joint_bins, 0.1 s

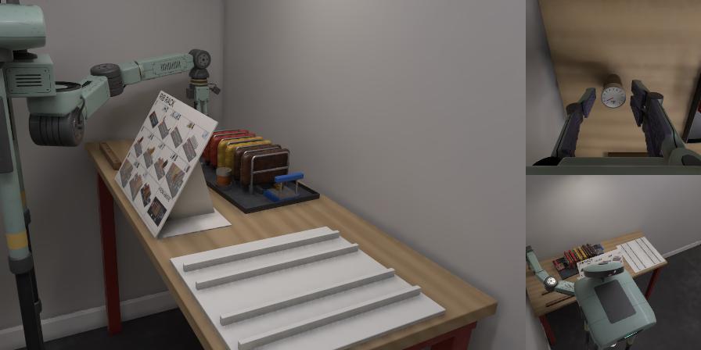R joints -66 101 86 57 83 99 6, 748 396 63, 0 0 -100, 4 -100 0, 54. Torso joints 614. Base. Camera 173 -1331 505, 42 84 -34, 90 -43 5

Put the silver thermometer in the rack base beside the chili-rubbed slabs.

128 128 128 128 128 128 128 31 128 128 128 128
